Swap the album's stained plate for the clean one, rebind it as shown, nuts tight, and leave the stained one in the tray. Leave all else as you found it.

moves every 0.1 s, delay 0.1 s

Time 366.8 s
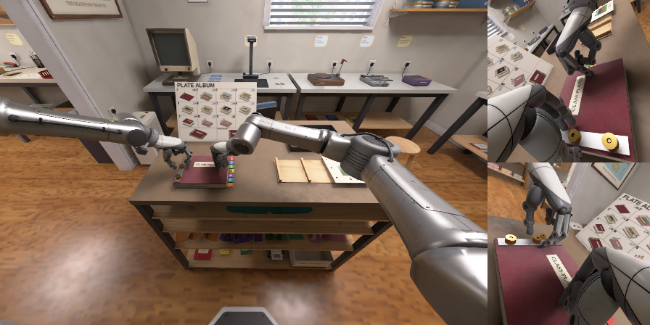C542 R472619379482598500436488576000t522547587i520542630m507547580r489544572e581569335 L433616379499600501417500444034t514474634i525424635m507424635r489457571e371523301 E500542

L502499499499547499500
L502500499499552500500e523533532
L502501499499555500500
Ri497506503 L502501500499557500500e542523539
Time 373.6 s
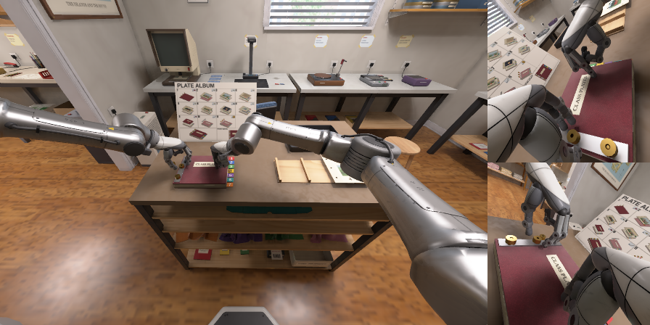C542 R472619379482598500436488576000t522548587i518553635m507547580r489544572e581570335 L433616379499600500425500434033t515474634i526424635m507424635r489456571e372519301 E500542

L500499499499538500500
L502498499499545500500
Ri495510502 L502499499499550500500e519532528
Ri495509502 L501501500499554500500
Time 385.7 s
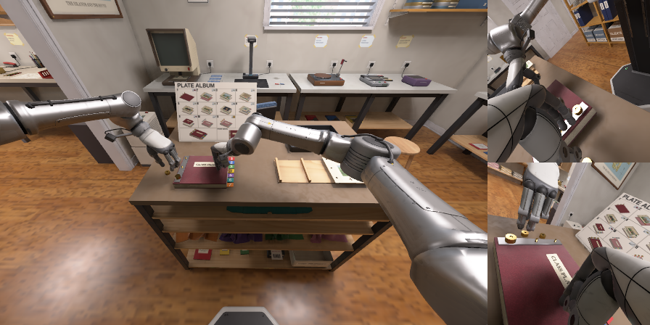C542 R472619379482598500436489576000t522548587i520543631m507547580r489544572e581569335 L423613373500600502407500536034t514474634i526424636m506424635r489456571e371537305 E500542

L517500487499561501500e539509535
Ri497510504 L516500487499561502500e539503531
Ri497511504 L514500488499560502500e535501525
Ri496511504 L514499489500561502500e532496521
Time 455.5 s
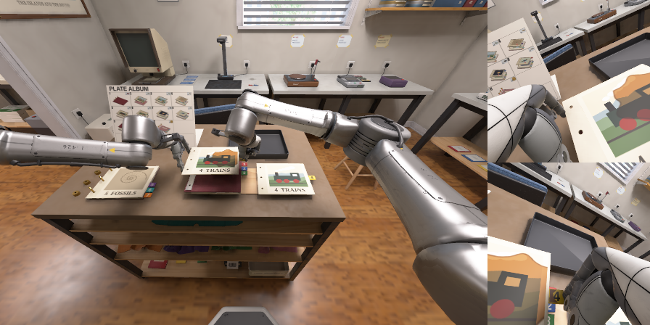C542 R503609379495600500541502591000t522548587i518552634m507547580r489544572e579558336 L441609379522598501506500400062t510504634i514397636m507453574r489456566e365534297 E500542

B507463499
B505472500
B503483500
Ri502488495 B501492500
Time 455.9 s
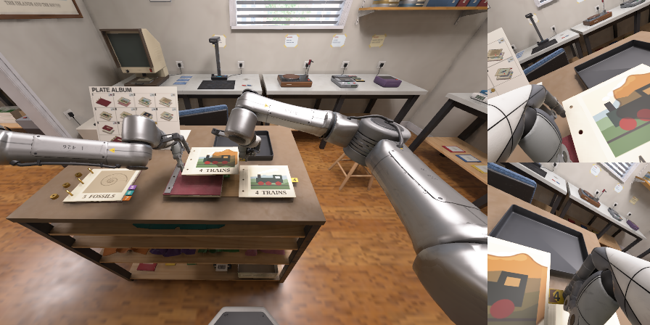C542 R502609379495600500541502591000t522548587i518552634m507547580r489544572e579558336 L441609379522598501506500400062t510504634i514397636m507453574r489456566e365534297 E500542

hold
Ri502489495
hold
hold
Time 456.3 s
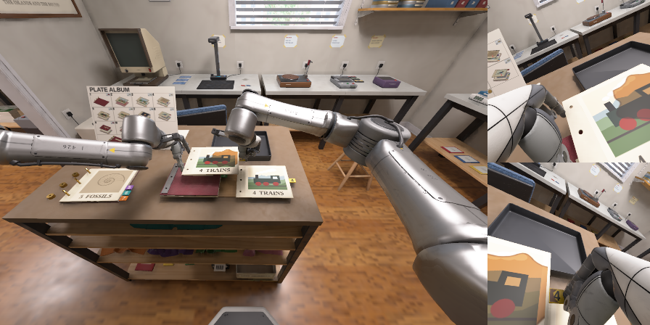C542 R503609379496600500541502591000t522548587i518552635m507547580r489544572e580558336 L442609379522598501506500400062t510504634i514397636m507453574r489456566e366534297 E500542

Ri503487494
hold
Ri502485493
R494498497i497489495
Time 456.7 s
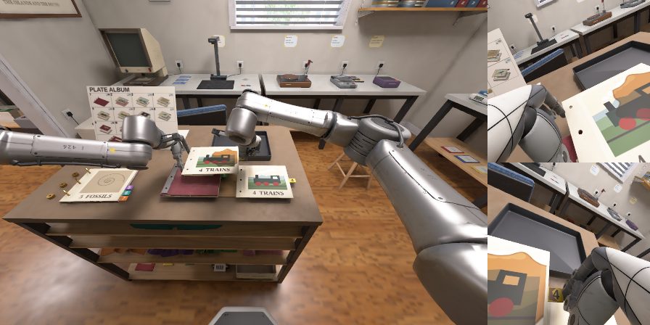C542 R503609379496600500541502591000t522548587i524551634m507547580r489544572e580558336 L441609379522598501506500400063t510504634i513397636m507453574r489456566e366534297 E500542

Ri498490495
Ri500491496
R498499499 L510497500
R503500500501499501500 L514497501501500500500
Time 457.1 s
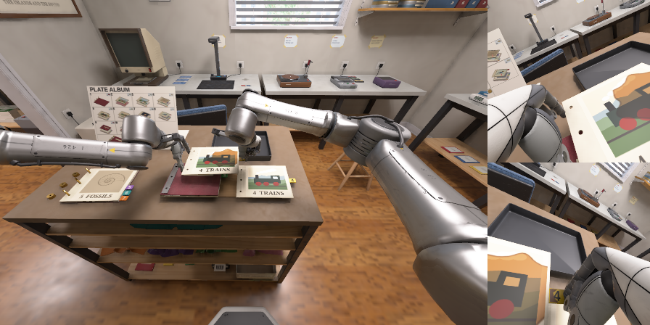C542 R503609379495600500541502591000t522548587i519550634m507547580r489544572e580558336 L441609379522598501506500400062t510504634i513398636m507453574r489456566e366534297 E500542

R508500502501499502500 L518498503
R511501504 L521498506501500501500
R514501507501500502500i502488495 L525498508
R517502510 L528498511501500501500
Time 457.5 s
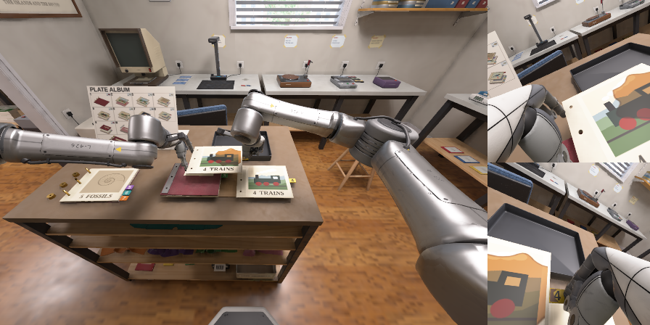C542 R507609381494600501541502591000t522548587i519551634m507547580r489544572e584558335 L446609381521598502506501400062t510504634i513398636m507453574r489456566e368535301 E500542

R520501513 L530499514
R521501516i502487495 L531500517
R521502519500499501500 L530501519e526506526
R518502520i502488495 L528501521e526504524
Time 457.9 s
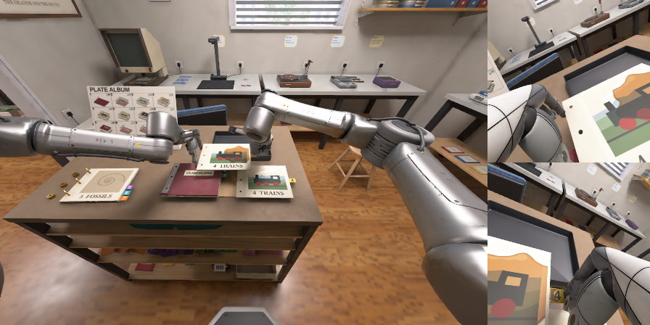C542 R516611387494600501541502591000t522548587i518553635m507547580r489544572e591558333 L455610387520598502506501400062t510503634i513397636m507453574r489456566e375537309 E500542

R514502521i502488495 L525501522e525506522
R511501522i502489496 L522501523e524506520
R507501524i502489496 L519501525e524506519
R505502526i502491496 L517502527e524508518
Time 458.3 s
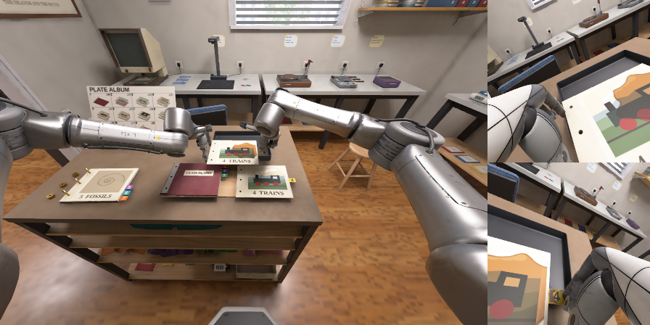C542 R524612397493600501541502591000t522548587i519550634m507547580r489544572e594558331 L462611396520598502505501400062t510504634i514397636m507453574r489456566e384538317 E500542

R503503528501500501500 L514503529e526507518
R501503530 L513503531
R499503529i501488495 L510502531
R497502528 L508502529
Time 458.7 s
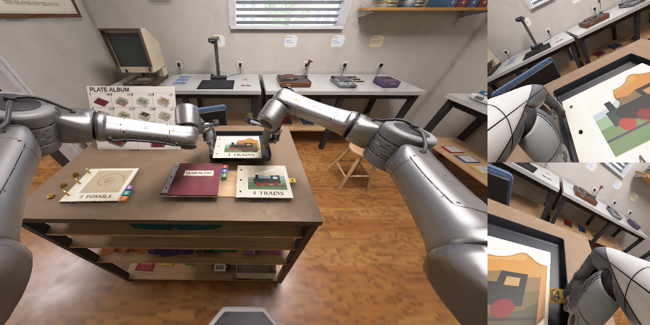C542 R527614409493600500542503591000t522548587i519552635m507547580r489544572e591559333 L466613409520598502506501400062t510503634i514397636m507453574r489456566e393540323 E500542

R496502525 L506502525
R495501520i502488495 L506501520
R494500514 L506500515
R494499509 L506499510
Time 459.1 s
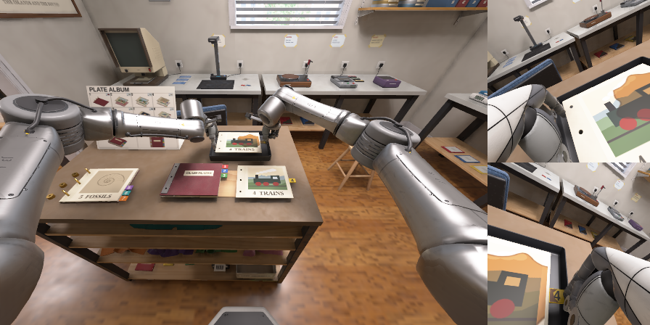C542 R528616420493600500542503591000t523548587i518551634m507547580r489544572e584559334 L466615420520598502505501400062t510503634i514397636m507453574r489456566e400543327 E500542

R494498505 L506499506e512501505
Ri502489496
hold
R495498498
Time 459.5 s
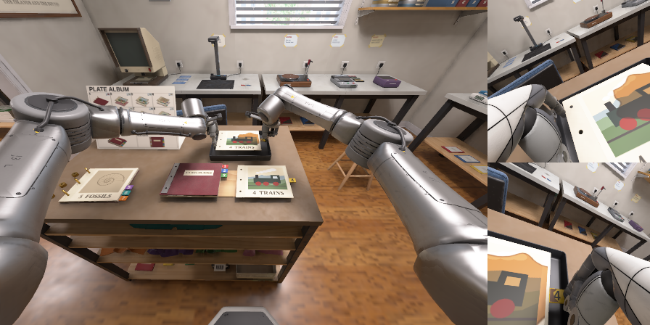C542 R527616423493600501542502591000t523548587i518552635m507547580r489544572e581559335 L466615423520598502506501400062t510503634i514397636m507453574r489456566e402542328 E500542

hold
R493498497i502490496 L506498498501500501500
R491498497i501491496 L505498498501500505500
R491499497 L505500498500500508500
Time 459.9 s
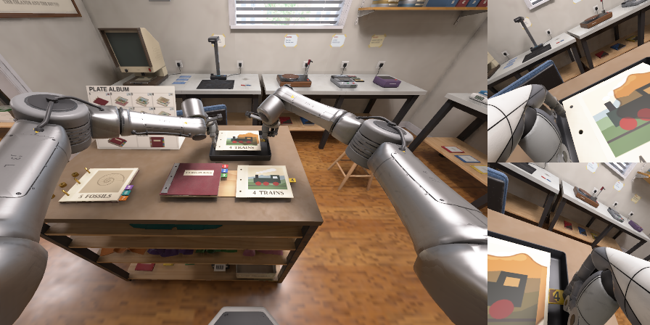C542 R527616423493600501542502591000t522548587i519551634m507547580r489544572e582559335 L466615423518598503505502400062t510503634i514397636m507453574r489456566e402542328 E500542

R492502497i501492497 L506503498500500509500
R494506497500499500500 L508508498500500507500
R494510497i501492497 L508511498
R494512497 L506512498
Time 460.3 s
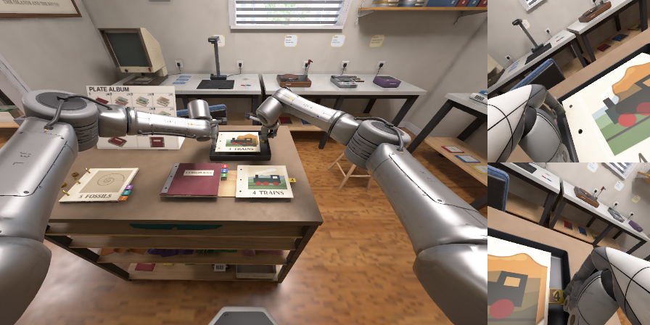C542 R527618423494600501541502591000t522548587i519552634m507547580r489544572e581560335 L465618423507600502505502400062t510503634i514397636m507453574r489456566e406542330 E500542

R493512497 L505512498
R494510498 L506510498
R494507498 L506507498
R496504498 L505504498t500496500i502501500
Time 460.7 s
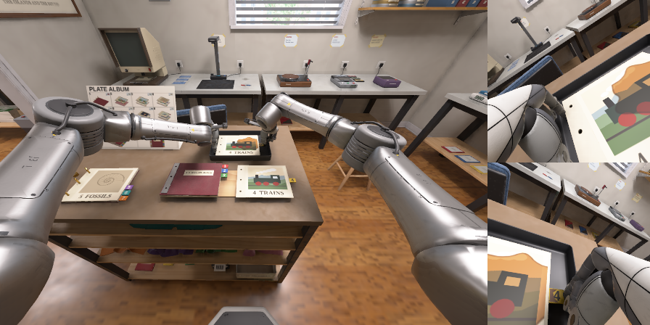C542 R527623423494600501541502591000t522548587i519552634m507547580r489544572e580563335 L465623423507600502505502400062t510503634i514397636m507453574r489456566e407545330 E500542

R498501497 L503501498t499501500i502497500m500500502r500500502
R500499497 L501499498t499506499i502492499m500500505r500501505
R501498498i501492497 L499498499t499507499i502491499m500500506r500501505
R502497499 L499497499t499506499i502492498
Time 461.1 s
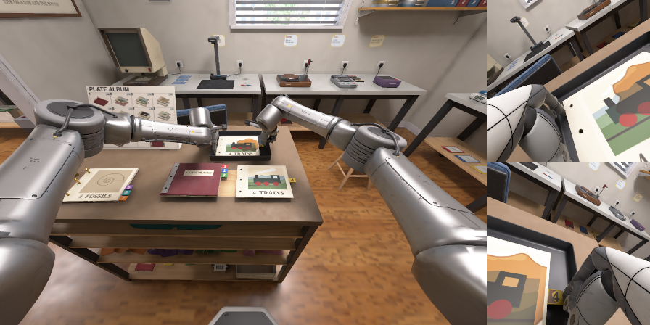C542 R527624423493600501541502591000t522548587i519548633m507547580r489544572e581563335 L465624423507600502505502400067t509506634i515393636m506453577r489456569e406547330 E500542

R502496499i501494498 L499496499t499505499i502494499
R502493498 L499492499
R501487498e497499501 L499487498t500501500i502496499
R501482499i499503501 L500482498t500499500i500500501
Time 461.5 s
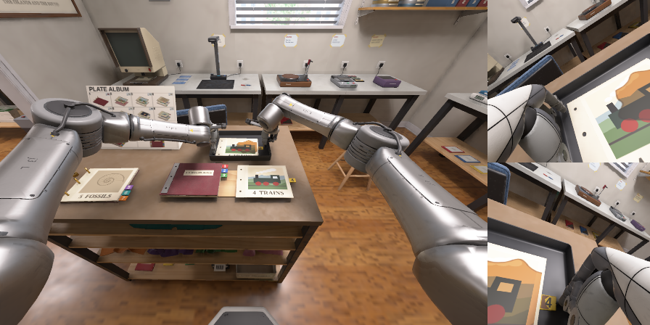C542 R528623423493600501541502591000t522547587i520544631m507547580r489544572e582563335 L464622423507600503505502400076t509512632i517386633m506453580r489457571e406546330 E500542

R500478498i499506502 L500478498
R500481498i499507503 L500481499i499503501e503489500
R500489499i499504502 L500488499e503493500
R501497499 Le504498501
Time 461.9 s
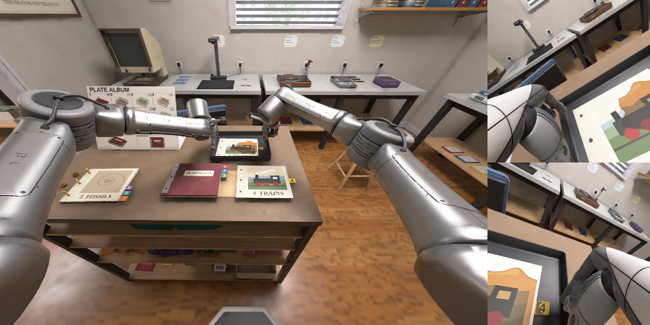C542 R528616423493600501541502591000t522548587i519550634m507547580r489544572e582560335 L464615423507600503505502400074t509511633i517388634m506453580r489457571e405541330 E500542

Ri500501500
hold
R503496493 L502497494500500499500
R507490484501497501500i500499500 L505492486500500497500
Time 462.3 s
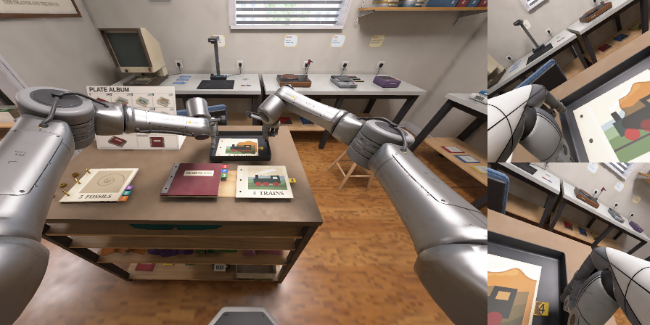C542 R528615422493600501541502591000t523548587i519551634m507547580r489544572e582560335 L464615423507600502505502400074t509511633i517388634m506453580r489457571e405540329 E500542

R513487472501495502500 L509490474500500495500
R519490461500494503500i500499500 L515491462500501493500
R522495454500494503500i500501500 L518495453500501493500
R523499451499494503500 L519498450499500493500e483501491
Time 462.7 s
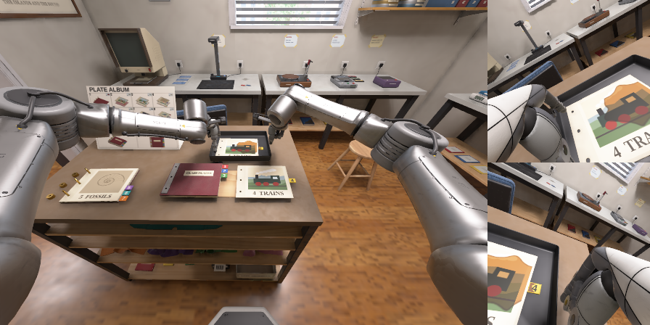C542 R533612410490600502535501594000t523548587i519551634m507547580r489544572e596559331 L469612411515599503505502400074t509511633i517388634m506453580r489457571e399539326 E500542

R523500450499494503500e544505474 L519501450498500493500
R524500449499494503500e543503471 L520501450499501493500
R524500449499494503500i500502501e542502468 L520501449499501493500
R524499449499494503500 L520500449498501493500
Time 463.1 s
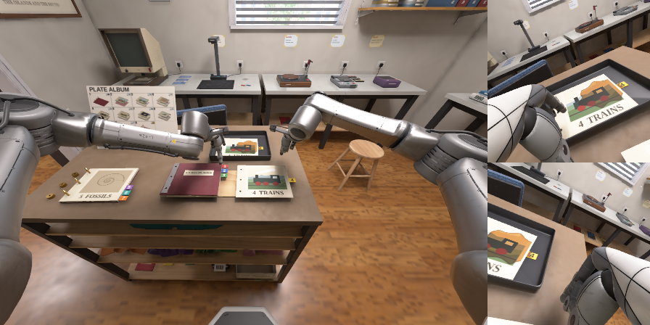C542 R543612390486599502526502596000t522547587i519549634m507547580r489544572e616559320 L478611391525597503505502400074t509511633i517388634m506453580r489457571e391540322 E500542

R523500450499494502500 L519501450498501494500
R522501452499494502500i499501500 L519503451499501494500
R519504458499496502500 L517506457499500495500e499514500
R515510466 L513511466
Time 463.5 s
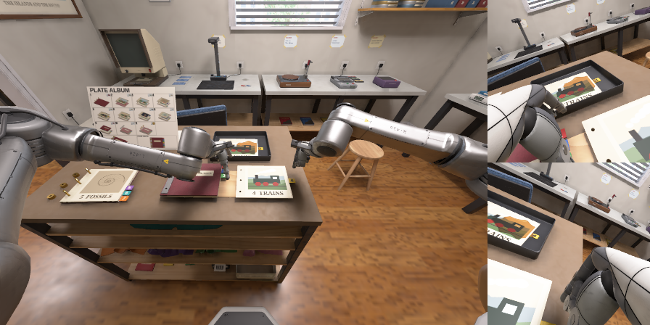C542 R552612371483599501519502598000t522548587i519550634m507547580r489544572e632558305 L486612371533594502504501400074t509511633i517388634m506453580r489457571e386545320 E500542

R509511478 L509512479
R504506490 L504507490
hold
hold
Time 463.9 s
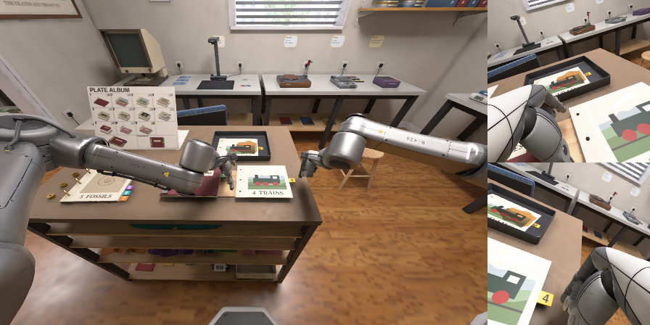C542 R556616363482598500518503598000t522547587i519549634m507547580r489544572e637557298 L489616364534594502504500400074t509511633i517388634m506453580r489457571e387549321 E500542

hold
hold
R499504500 L499504500
R499509501 L498509500
R499514501500499500500 L498514500
